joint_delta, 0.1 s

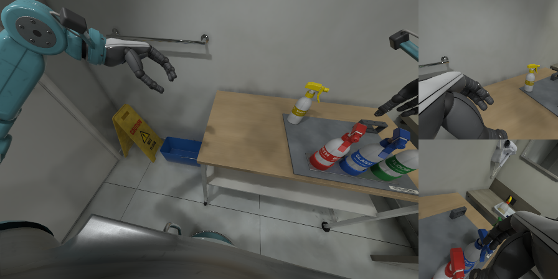R joints -35 127 44 112 74 -91 125, 497 -395 1163, 21 -1 -98, 28 -96 8, 46, tips 15 16 124, 21 77 125, 4 77 125. L joints 56 64 -23 121 90 -68 51, 454 202 1201, -4 -65 -76, -99 15 -8, 47, tips 15 -16 124, 21 -78 126, 4 -78 126. Torso joints 349. Base. Camera 128 15 1398, 61 12 -78, 20 -98 0

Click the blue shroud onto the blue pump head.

R529501516557501516463501t500499500i500500500m500500500 L500500500500500500500501t500500500m500500500 B500500500
